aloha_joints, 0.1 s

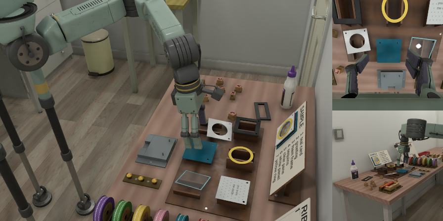R joints -55 99 91 111 89 81 -56, 729 -9 774, 16 0 -99, -1 -100 0, 93. Torso joints 561. Base. Camera 906 -689 1391, -29 74 -61, 95 31 -7
[-0.956, 1.730, 1.581, 1.938, 1.556, 1.415, -0.984, 0.77, 0.561, 0.000, 0.000, 0.000]

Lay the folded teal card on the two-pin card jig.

[-0.890, 1.707, 1.614, 1.831, 1.503, 1.456, -0.933, 0.77, 0.561, 0.000, 0.000, 0.000]
